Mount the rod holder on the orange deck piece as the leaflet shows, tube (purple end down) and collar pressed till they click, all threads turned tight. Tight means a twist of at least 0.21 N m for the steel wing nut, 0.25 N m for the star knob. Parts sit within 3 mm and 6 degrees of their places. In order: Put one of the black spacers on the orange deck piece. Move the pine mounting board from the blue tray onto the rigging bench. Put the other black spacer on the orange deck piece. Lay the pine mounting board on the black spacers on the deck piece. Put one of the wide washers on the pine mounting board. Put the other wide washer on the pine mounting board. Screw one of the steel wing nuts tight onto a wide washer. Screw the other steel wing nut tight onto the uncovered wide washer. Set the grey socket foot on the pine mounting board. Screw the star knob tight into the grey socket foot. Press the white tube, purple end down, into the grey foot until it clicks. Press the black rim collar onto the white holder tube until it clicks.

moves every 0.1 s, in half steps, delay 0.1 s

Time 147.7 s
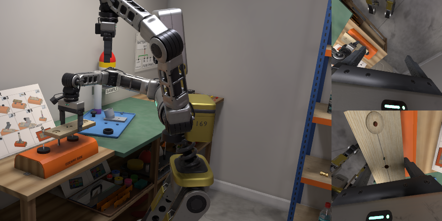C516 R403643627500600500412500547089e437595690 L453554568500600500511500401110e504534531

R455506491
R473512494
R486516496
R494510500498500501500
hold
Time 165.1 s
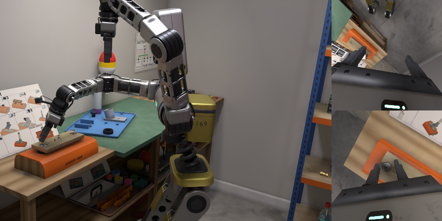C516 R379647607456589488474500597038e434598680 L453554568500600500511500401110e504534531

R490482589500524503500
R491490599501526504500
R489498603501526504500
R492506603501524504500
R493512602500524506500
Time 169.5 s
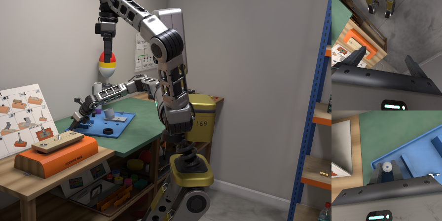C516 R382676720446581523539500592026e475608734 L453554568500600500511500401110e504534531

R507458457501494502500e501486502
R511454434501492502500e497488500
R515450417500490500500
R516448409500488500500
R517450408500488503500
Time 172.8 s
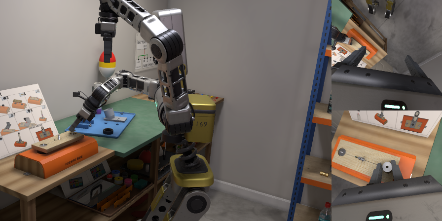C516 R400650644441580498496500600026e451600716 L453554568500600500511500401110e504534531

R502512499
R500512500
R500512500
R500512500
R500500500
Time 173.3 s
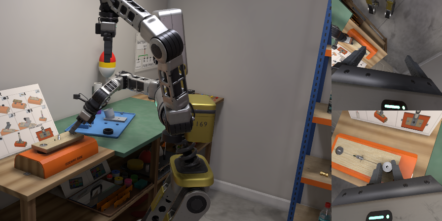C516 R401653644441580498496500600026e451602715 L454554568500600500511500401110e504534531

hold
hold
hold
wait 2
R497486500
R490474498499502498500
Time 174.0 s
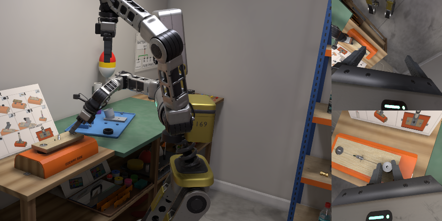C516 R401652644441580497496500600026e451602715 L453554568500600500511500401110e504534531

R479482497
R472494495500500500500
R480498496
hold
hold
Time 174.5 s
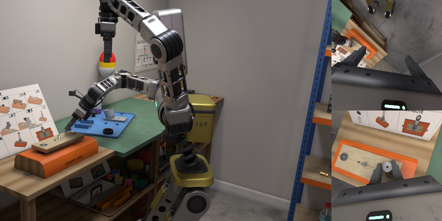C516 R396648643441581498496500600026e449600714 L453554568500600500511500401110e504534531

hold
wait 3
R503500500
R507502502
R510502502
R510502502
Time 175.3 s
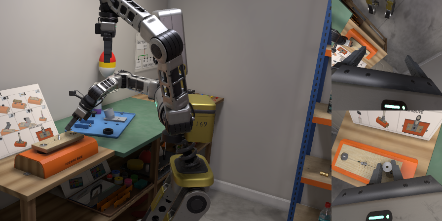C516 R396648643441581498496500600026e449601714 L453554568500600500511500401110e504534531

R511502504
R511502504
R510504502
R510506502
R508506501
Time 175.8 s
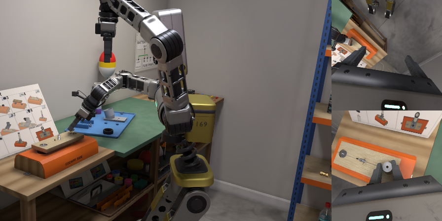C516 R400649644441581498496500600026e451601715 L453554568500600500511500401110e504534531

R506508500
R503510500
R500512500
R500512500
R500512500
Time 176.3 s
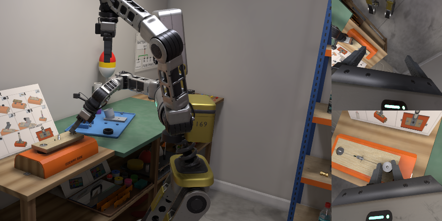C516 R401651644441581498496500600026e451602716 L453554568500600500511500401110e504534531

R500510500
R500510500
R500508500
hold
hold
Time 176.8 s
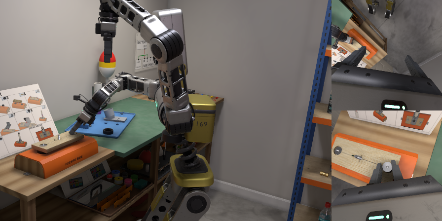C516 R401653644440580498496500600026e451603715 L454554568500600500511500401110e504534531

R500500500
hold
R500500500500500500500
hold
hold
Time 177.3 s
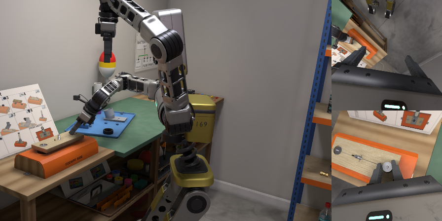C516 R401653644441580498496500600026e451603715 L453554568500600500511500401110e504534531

hold
R500502500500500500514
hold
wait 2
R500488500
R500466503
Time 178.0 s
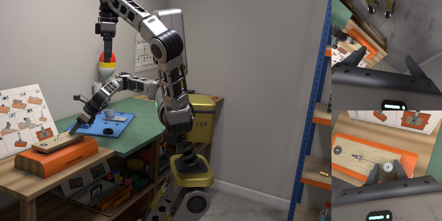C516 R401653644441580498496500600040e451603715 L453554568500600500511500401110e504534531

R499454514500508500494
R500460537502516499500
R500470564500524500500
R500476591500528500500
R502480605500530500500
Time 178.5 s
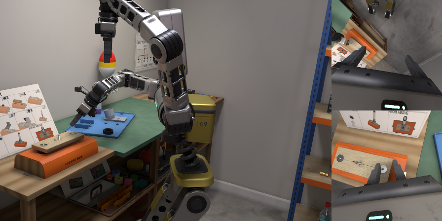C516 R401643655441581506510500599034e457600722 L453554568500600500511500401110e504534531

R504486608500532500500e558496548
R507490608502532499500e557492541
R507490608502530499500
R508490610501530502500
R511492610501532502500
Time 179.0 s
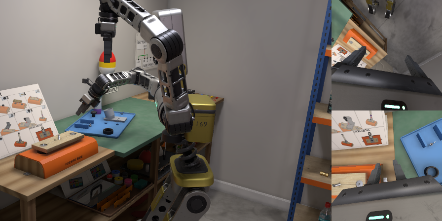C516 R402639685446581523539500592034e474599734 L453554568500600500511500401110e504534531

R513492609502532499500
R516494609502532499500
R517496607501532502500
R518496609501534502500
R520498608502534499500
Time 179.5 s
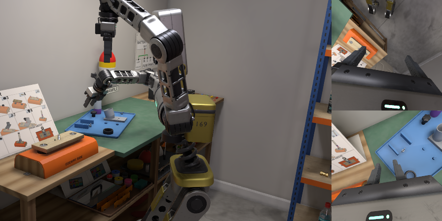C516 R407638715455580539565500576034e489601739 L453554568500600500511500401110e504534531

R524500606502532499500
R527502607501532502500
R528504605501534502500
R529508603501534502500
R530510601502532499500
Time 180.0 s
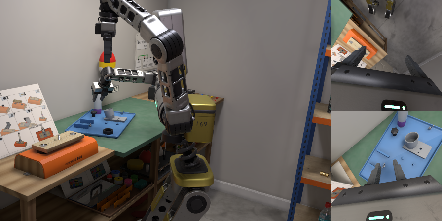C516 R414638745470580552586499552034e499602741 L453554568500600500511500401110e504534531

R533512601502532499500
R534516603501532502500
R535522600501532502500
R536526596501532502500e506508500 Le500500500
R536528596503530500500
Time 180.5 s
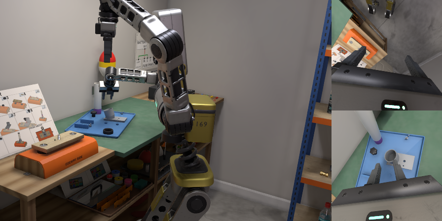C516 R423642771485580558597499526034e503602742 L453554568500600500511500401110e504534531

R536532596503528500500
R538540592500528500500
R535542589501530502500
R531546581503528500500
R528548571502526499500
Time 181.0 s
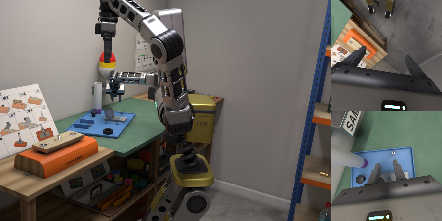C516 R434654799504579561600499494034e498603741 L453554568500600500511500401110e504534531

R522544552500522500500
R512534532501516502500
R505522514501510502500
R501510504
hold
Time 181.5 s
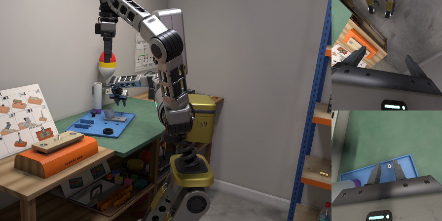C516 R439663810514579560598499478034e491604740 L453554568500600500511500401110e504534531

R500500500500500500500
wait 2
R503520500500500500492
R505542503
R507550508499502498500
R504548507
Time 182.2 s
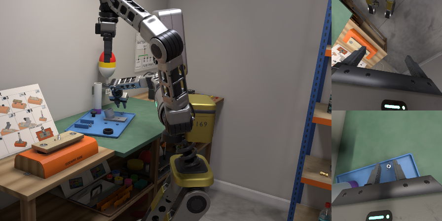C516 R439667810514578560598499478034e490605740 L453554568500600500511500401110e504534531

R502538506498500501500
R501524504
R501512502
hold
hold
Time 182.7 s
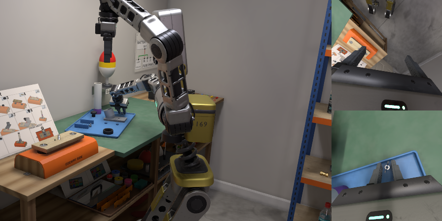C516 R440676812514579559597500478026e486607739 L453554568500600500511500401110e504534531

R500500500500500500474
hold
hold
hold
hold
hold
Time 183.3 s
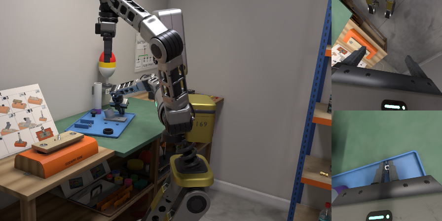C516 R440676812514579559597500478012e486607739 L453554568500600500511500401110e504534531

R499474498500498500500
R498448494500494500500
R496436477500482500500
R493434456500472500500
R490434437500468500500
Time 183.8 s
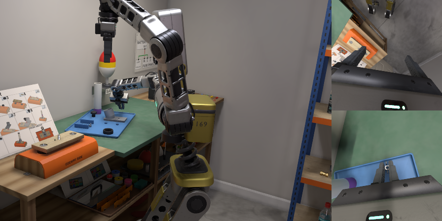C516 R439665808508579561599499487012e494604740 L453554568500600500511500401110e504534531

R487434424500466500500e571498505
R482438415500464500500e558506502 Le500502503
R478442411500464500500
R475446408500464500500
R474450406499466498500
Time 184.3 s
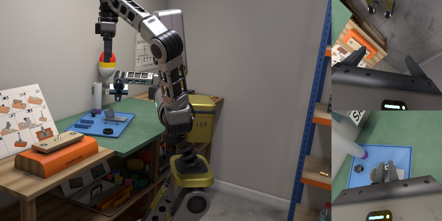C516 R433646783485579560597500524012e513603742 L453554568500600500511500401110e504534531

R472452405499466498500
R471456403497464500500
R470458402497464500500
R468460400500464500500e484506500 Le500498500
R466462397500464500500
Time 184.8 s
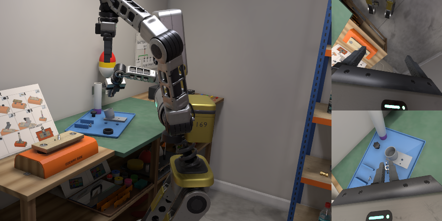C516 R426633756466579552584500555012e514604742 L453554568500600500511500401110e504534531

R464464398499464498500
R464468398499464498500
R463472397498464501500
R464474396498464501500
R464476396499464498500
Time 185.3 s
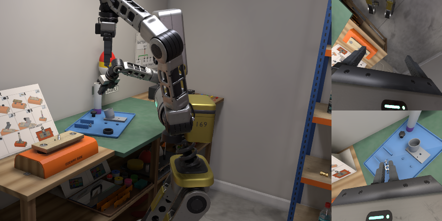C516 R416625728451579537560500580012e503602742 L453554568500600500511500401110e504534531

R463480397500464500500
R463484394500464500500
R463488394498464501500
R463490394498464501500e439486482
R465494393500464500500e436484479
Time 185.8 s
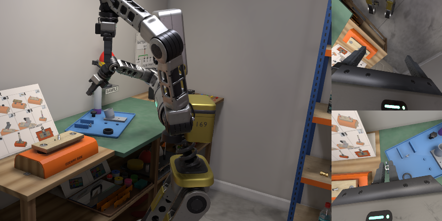C516 R405620699441579518530500595012e485599738 L453554568500600500511500401110e504534531

R465498393500464500500e435486474
R465504393499464498500e438486472
R466506391497464500500
R467510393498464501500
R470516393498464501500
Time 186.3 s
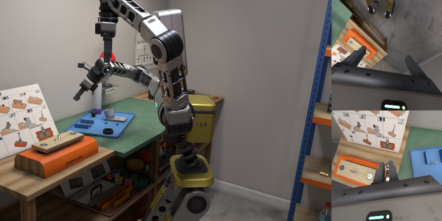C516 R396621669439579497496500600012e467596729 L453554568500600500511500401110e504534531

R472522395500464500500
R473526396500464500500
R476532396498466501500
R477536398498466501500
R480540398498466501500e455512449
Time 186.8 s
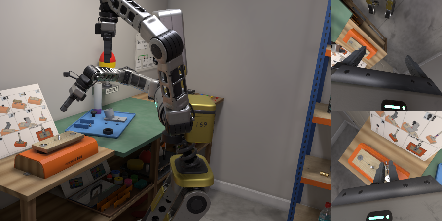C516 R388629640444579477463500593012e451598716 L453554568500600500511500401110e504534531

R482544401498466501500
R484550403500466500500
R486552408500466500500
R490548421498468501500
R493542437498472501500
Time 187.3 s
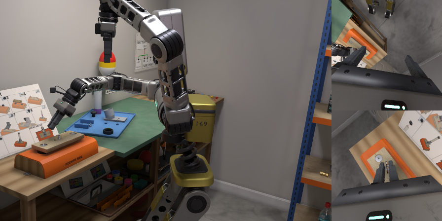C516 R384641615453579462437501578012e442603703 L453554568500600500511500401110e504534531

R496530459500478500500
R494518478500486500500
R498508491498494501500
R499500498498498501500
hold
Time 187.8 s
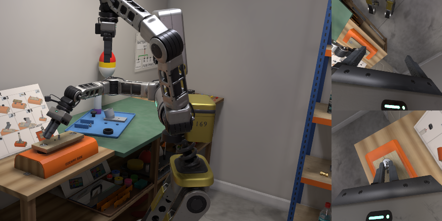C516 R383647607459579454426501568012e439607696 L453554568500600500511500401110e504534531

hold
hold
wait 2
R491504487502500499500
R482508473
R486514475
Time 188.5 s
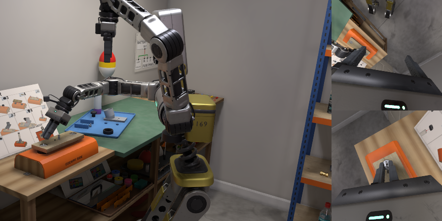C516 R382647605459579455426501568012e438607695 L453554569500600500511500401110e504534531

R492516488501500502500
R496510495
hold
hold
hold
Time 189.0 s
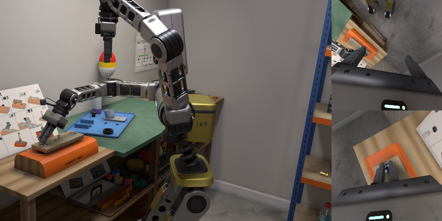C516 R380650603459579455427500568012e437608691 L453554568500600500511500401110e504534531

R501502502
R500506500
R500510500
R500510500
R500510500
R500512500
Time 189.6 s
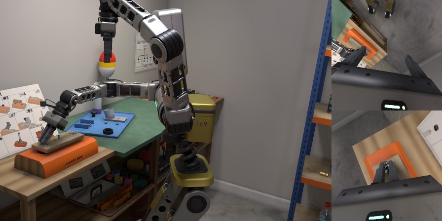C516 R380652603459579455426500568012e437609691 L453554568500600500511500401110e504534531

R500512500
R499502498500500500500
R499494498
hold
hold
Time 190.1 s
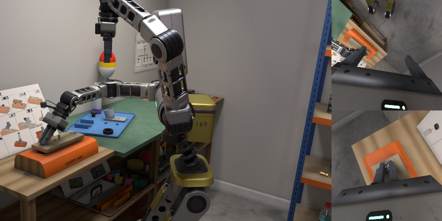C516 R380653603459579455427500568012e437609691 L453554568500600500511500401110e504534531

hold
hold
R500498500
R501486502
R505472506500500497500
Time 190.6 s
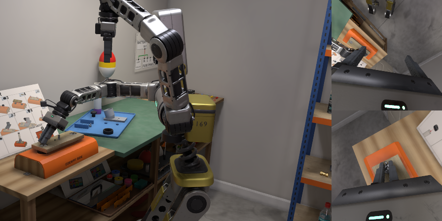C516 R380651603458579455427500568012e437609691 L453554568500600500511500401110e504534531

R512478516
R515492524
R510500518
hold
hold
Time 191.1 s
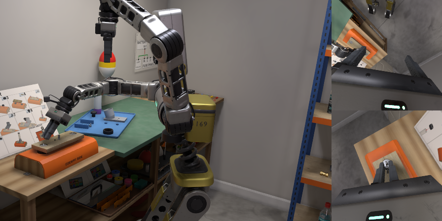C516 R383648607459579455427501568012e439607695 L453554569500600500511500401110e504534531

hold
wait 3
R499500498
R495500494
R495500491
R494502490498500501500
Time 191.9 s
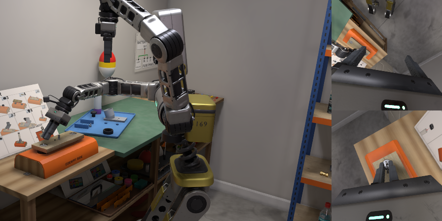C516 R382648606459580455426501568012e438607694 L453554568500600500511500401110e504534531

R492502491
R493502492
R495502491
R495502491501500502500
R496506493
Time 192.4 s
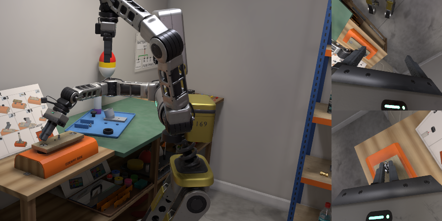C516 R380648603459579455426501568012e437608692 L453554568500600500511500401110e504534531

R498508494
R497510497
R499510498
R500512500
R500512500
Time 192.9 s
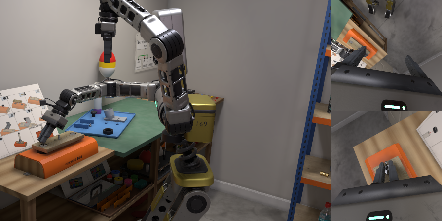C516 R380650602458579455426500568012e437609690 L453554568500600500511500401110e504534531

R500510500
R498512501
hold
R500500500
hold
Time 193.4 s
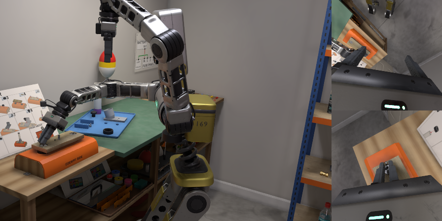C516 R380652602458579455426500568012e437610690 L454554568500600500511500401110e504534531

R500500500500500500500
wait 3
R498502501
R498506501
R498508501
R498510501
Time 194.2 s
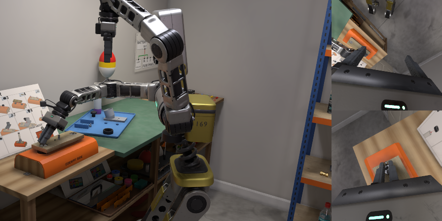C516 R380652602458578454426500568012e437610690 L454554568500600500511500401110e504534531

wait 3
R500512503
R500512500
hold
R499510498
hold
R497512500
R496510501
R497510503
hold
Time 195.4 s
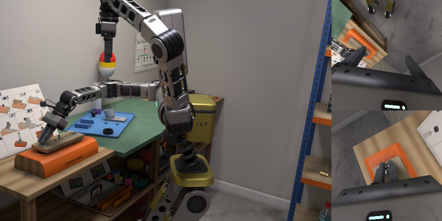C516 R379652602458578454426500568012e437610690 L454554568500600500511500401110e504534531

R500510503
R501512504
hold
R504512505
hold
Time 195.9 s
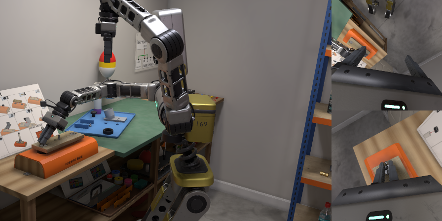C516 R380652602457578454426500568012e437610691 L453554568500600500511500401110e504534531

R506512500
hold
R506512498
R503512495
R505512493
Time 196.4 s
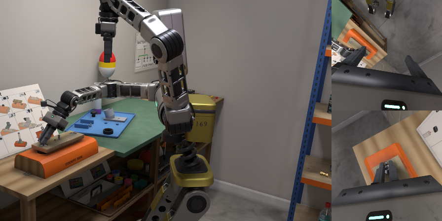C516 R380652602457578455427499568012e437610691 L453554568500600500511500401110e504534531

R503510492
R501510492500498497500
R499512493
R497510497
R496510498
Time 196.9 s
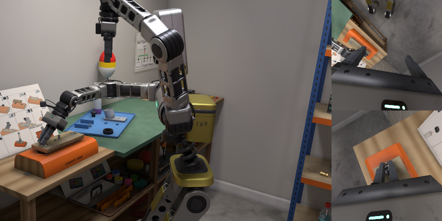C516 R380652601458579455426500567012e437610690 L454554568500600500511500401110e504534531

R494510502
R495510504
R495510507
R495512510
R496512511
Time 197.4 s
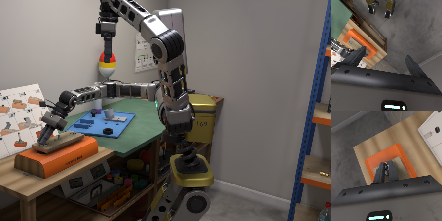C516 R379652602458578454426500567012e437610690 L454554568500600500511500401110e504534531

R499512511
R502512509
R504512507
R505512503
R507512502
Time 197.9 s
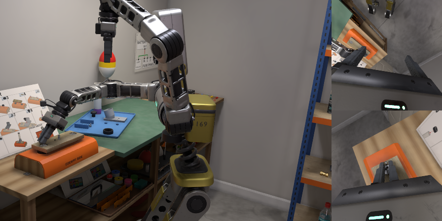C516 R379652603458578454426500567012e437610691 L453554568500600500511500401110e504534531

R508512501
R509512498
R509512495
R505508496
R503504497
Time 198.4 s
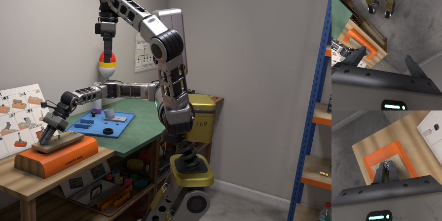C516 R380653603458579455426500568012e437610691 L453554568500600500511500401110e504534531

R502506499
R502508499
R502510499
R502512499
hold
R502514499
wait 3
R503514500
R503512500
R502512499
R503512497
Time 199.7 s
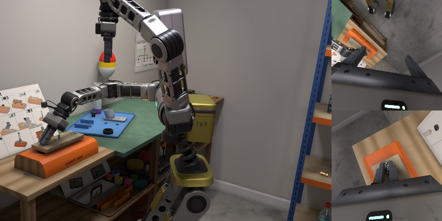C516 R380653603458578454426500567012e438611692 L454554568500600500511500401110e504534531

R503510497
R500510497
R499510498
hold
R500510500
hold
R500510503
hold
R503512503
hold
R504510502
